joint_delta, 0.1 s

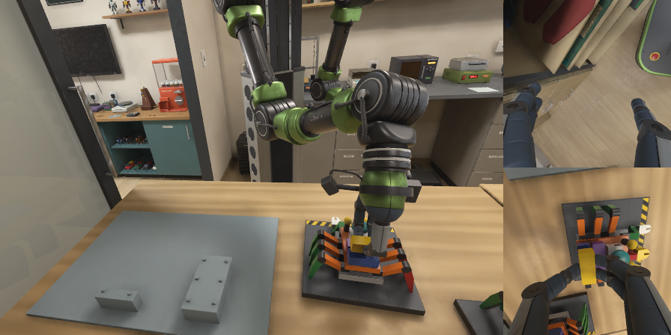R joints 1 26 90 -20 -88 -147, 641 -266 980, -8 5 -99, -78 62 10, 14, tips 0 -15 144, 12 16 146, -12 16 146. L joints 0 -25 117 0 -107 0, 330 221 798, 42 0 -91, -91 0 -42, 126, tips 0 75 145, 12 -74 147, -12 -74 147. Torso joints 672. Base. Camera 841 -559 1312, -80 35 -48, 44 89 -8

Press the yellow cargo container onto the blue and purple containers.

R505497504507505499486t500529484i500473487m500472485 B500500500
